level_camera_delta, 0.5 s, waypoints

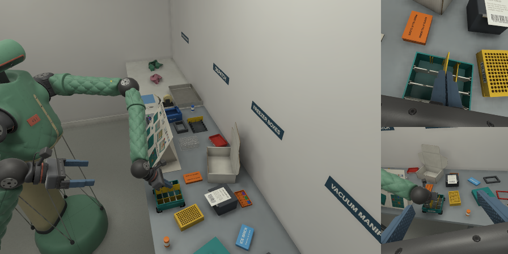R -356 586 544, 80 43 41, 51 -13 -85, 110. L -109 943 784, 61 77 18, 27 0 -96, 1. Base. Camera 1042, 0 59 81, 100 0 0

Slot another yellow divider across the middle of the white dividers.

R500500500500500500500 L500535500499500501499 B500501500
